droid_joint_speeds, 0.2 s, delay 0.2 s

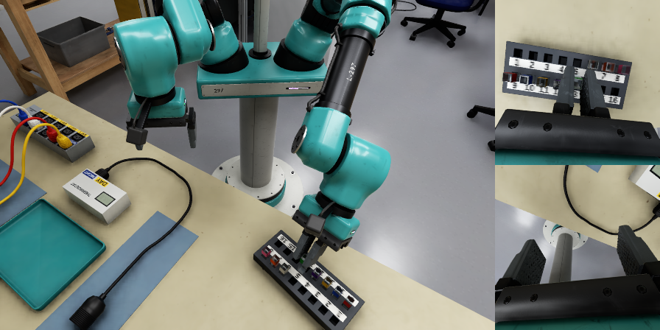R joints -7 33 99 -25 54 23, 636 -256 993, 0 0 -100, 0 -100 0, 94. L joints -15 64 63 1 27 -41, 849 0 887, 43 -42 -80, -76 -64 -7, 12. Camera 1111 -129 1412, -68 5 -73, 7 100 1

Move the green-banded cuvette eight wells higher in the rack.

[0.00, 0.00, 0.00, 0.00, 0.00, 0.00, 0.00, 0.01, 0.00, 0.03, 0.01, -0.03, -0.02, 1.00]
